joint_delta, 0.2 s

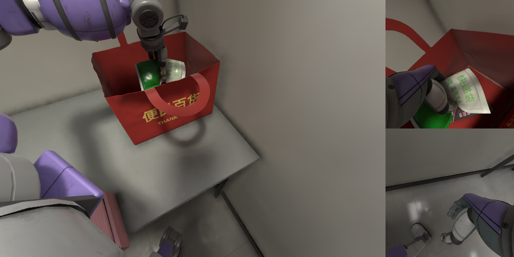R joints 2 47 -52 73 5 -20 140, 28 -304 437, -10 60 -80, 13 -78 -61, 45, tips 15 17 124, 21 77 125, 4 77 125, -13 77 122. L joints 137 71 -111 108 68 -81 84, 505 370 937, -14 -13 -98, -70 -69 19, 23, tips 15 -24 124, 20 -52 125, 4 -71 125, -13 -56 121. Torso joints 386. Base. Head 32 54. Camera 162 38 1255, 50 30 -81, 52 -85 0

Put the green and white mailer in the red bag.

R500500500500500500500499t500500500m500500500r500500500 L460481476440544561472499t500498500i500501500r500500500 B500500500
